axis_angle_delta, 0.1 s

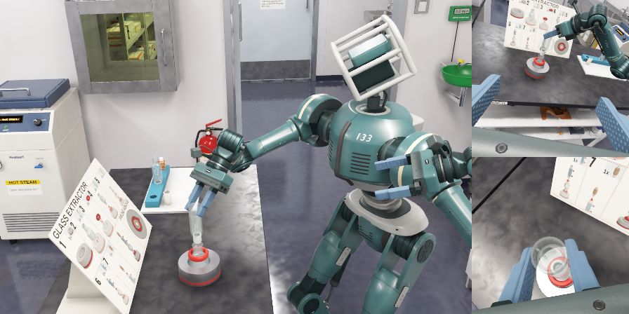R 622 -50 217, 67 19 -71, 27 -96 0, 34. L 300 288 358, 63 -70 -33, -71 -69 12, 110. Base. Camera 1079 943 887, -46 -78 -43, -85 52 -3

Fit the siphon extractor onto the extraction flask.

right position: 0.0 0.0 -0.3; rotation: -0.99 -0.13 0.00 0.7; gripper: 0.0
left position: 0.0 0.0 0.0
base: 0.0 0.0 0.0
